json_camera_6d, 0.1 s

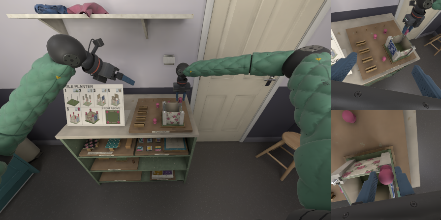R 109 -80 846, 0 79 61, 100 -2 2, 36. L -194 -137 524, 41 15 90, 84 31 -44, 110. Base. Camera 622, 0 -79 -61
{"right": {"position": [0.109, -0.080, 0.846], "rotation": [-0.029, -0.608, 0.794, 1.000, -0.018, 0.023], "gripper": 0.036}, "left": {"position": [-0.194, -0.137, 0.524], "rotation": [0.347, -0.938, -0.006, 0.841, 0.314, -0.440], "gripper": 0.110}, "base": [0.000, 0.000, 0.000]}

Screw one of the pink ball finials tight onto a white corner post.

{"right": {"position": [0.109, -0.080, 0.845], "rotation": [-0.472, -0.536, 0.700, 0.882, -0.287, 0.375], "gripper": 0.036}, "left": {"position": [-0.194, -0.137, 0.524], "rotation": [0.346, -0.938, -0.007, 0.841, 0.314, -0.441], "gripper": 0.110}, "base": [0.000, 0.000, 0.000]}
